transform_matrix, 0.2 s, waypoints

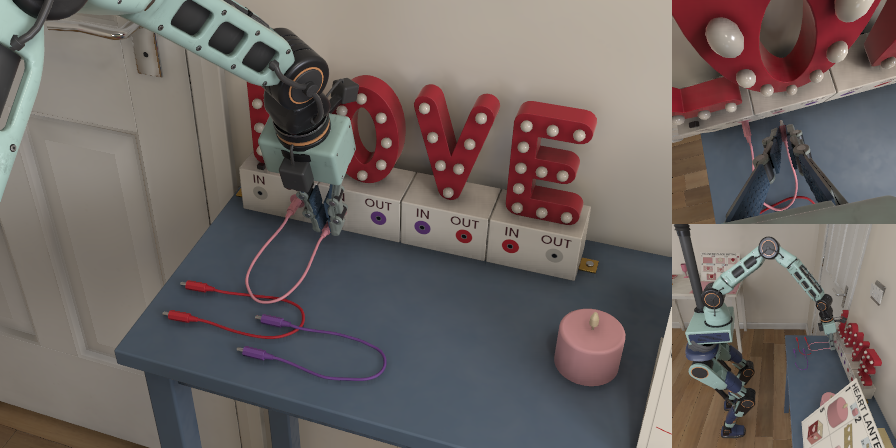R 649 -156 52, 31 -4 -95, -13 -99 0, 11. Camera -287 -421 817, 75 20 -62, 24 -97 -3
matrix: 0.942 -0.128 0.312 0.649 -0.121 -0.992 -0.040 -0.156 0.314 0.000 -0.949 0.052; gripper: 0.011

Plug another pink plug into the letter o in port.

matrix: 0.941 -0.135 0.310 0.659 -0.130 -0.991 -0.036 -0.158 0.312 -0.006 -0.950 0.053; gripper: 0.000
